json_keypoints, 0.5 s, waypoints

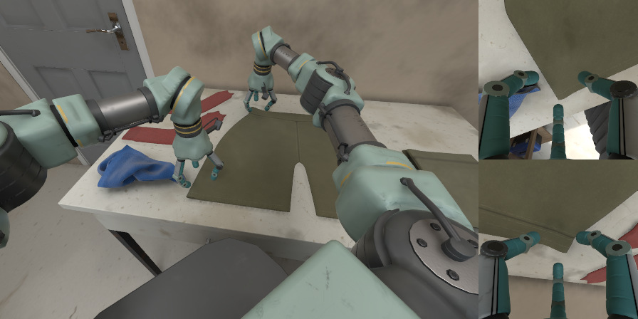R 645 -526 836, 18 -10 -98, 85 52 11, 60, tips 0 -38 147, 33 19 147, -33 19 147. L 455 -167 833, 0 0 -100, -70 -72 0, 64, tips 0 40 147, 35 -20 147, -35 -20 147. Base. Head -35 45. Camera 93 -50 1258, 58 -40 -71, -57 -82 0
{"right": {"points": [623.5, -513.9, 953.1, 611.5, -546.2, 831.5, 678.9, -504.9, 839.9], "thumb": [0.0, -38.0, 146.5], "index": [32.6, 18.7, 146.9], "middle": [-32.6, 18.7, 146.9]}, "left": {"points": [455.1, -167.5, 953.1, 426.0, -197.6, 833.0, 484.6, -137.1, 833.2], "thumb": [0.0, 40.5, 146.8], "index": [34.7, -19.8, 146.9], "middle": [-34.7, -19.8, 146.9]}, "base": [0.0, 0.0, 0.000], "head": [-0.610, 0.785]}

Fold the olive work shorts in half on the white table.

{"right": {"points": [629.0, -513.5, 917.7, 616.7, -546.8, 796.2, 684.6, -504.6, 804.4], "thumb": [0.0, -38.6, 146.3], "index": [33.0, 18.8, 146.9], "middle": [-33.0, 18.8, 146.9]}, "left": {"points": [452.6, -169.6, 917.2, 423.4, -199.8, 797.1, 482.3, -139.2, 797.3], "thumb": [0.0, 40.3, 146.8], "index": [35.0, -19.9, 147.0], "middle": [-35.0, -19.9, 147.0]}}
